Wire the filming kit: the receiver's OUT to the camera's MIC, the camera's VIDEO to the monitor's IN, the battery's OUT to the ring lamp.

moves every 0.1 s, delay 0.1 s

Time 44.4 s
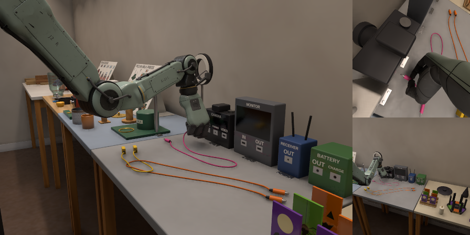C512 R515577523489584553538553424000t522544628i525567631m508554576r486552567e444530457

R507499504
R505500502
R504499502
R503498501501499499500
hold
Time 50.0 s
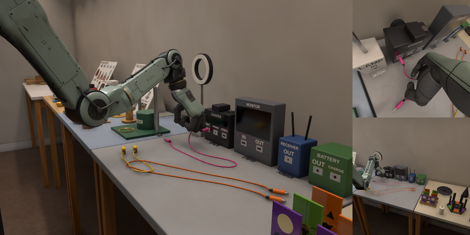C512 R503573518477594526589531467008t522537628i524576630m508552589r487548579e431540450

R485505503500466489500
R485505502502466489500
R485506502503465489500
R486506502504467490500
R488506502505472492500
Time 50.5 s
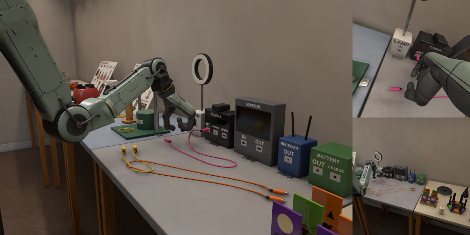C512 R494576520486598513593509536008t522537628i524576630m508552589r487548579e420547438

R491505502505478495500
R494504501504484497500
R496502500502491498500
R498501500501496499500
hold
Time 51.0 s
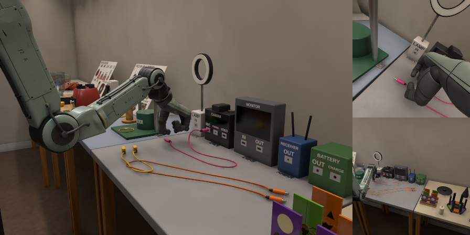C512 R491578520489598515580500560008t522537628i524576630m508552589r487548579e417549433

hold
hold
hold
R498504502
R496508505500501500500
R494513507501502501500
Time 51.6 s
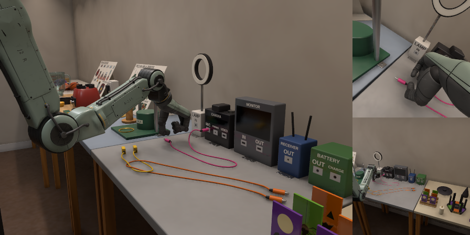C512 R490580522489598515581500559008t522537628i524576630m508552589r487548579e417549433

R493516508
R495515505
R497512502
R499509501
R500506500
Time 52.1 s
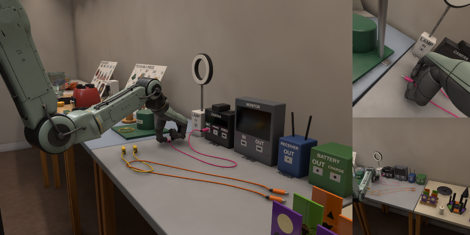C512 R488587524488598516581501558008t522537628i524576630m508552589r487548579e415550432

hold
hold
Rt501501500i500499500
Rt500504500i500495500
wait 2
Rt500502500
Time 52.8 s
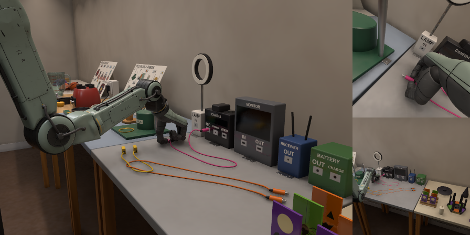C512 R488588524488598516581500558002t522541628i524571630m508552589r487548579e415550432

Ri500499500
Rt500498500
Rt501500499i501496499m500500499r500500499
Rt501503499i501495498m500500496r500500496
Rt501505499
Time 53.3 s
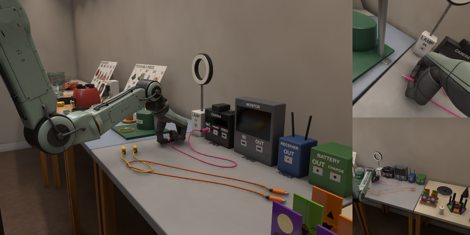C512 R488588524488598516581500558000t522541628i525568630m508552588r487548578e415550432

Ri500496499m500500496r500500496
Rm500500496r500500497
Rt500504498i501495498m500500496r500500497
Rm500500496r500501497
Rt500505498m500500496r500501497
